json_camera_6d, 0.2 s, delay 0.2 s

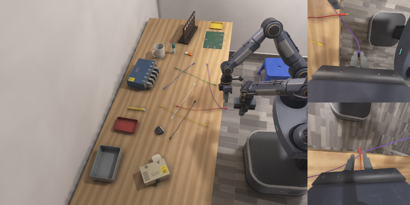R 466 -21 1570, 13 83 55, 0 55 -83, 25. L 513 63 1415, 12 59 80, 98 6 -20, 7. Base. Camera 1372, -12 -58 -80
{"right": {"position": [0.466, -0.021, 1.570], "rotation": [0.991, -0.113, -0.069, 0.005, 0.553, -0.833], "gripper": 0.025}, "left": {"position": [0.513, 0.063, 1.415], "rotation": [0.166, -0.807, 0.567, 0.978, 0.063, -0.197], "gripper": 0.007}, "base": [0.000, 0.000, 0.000]}

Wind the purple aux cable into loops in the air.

{"right": {"position": [0.478, 0.023, 1.596], "rotation": [0.992, -0.093, -0.084, -0.019, 0.556, -0.831], "gripper": 0.022}, "left": {"position": [0.513, 0.063, 1.415], "rotation": [0.166, -0.807, 0.567, 0.978, 0.063, -0.197], "gripper": 0.000}, "base": [0.000, 0.000, 0.000]}
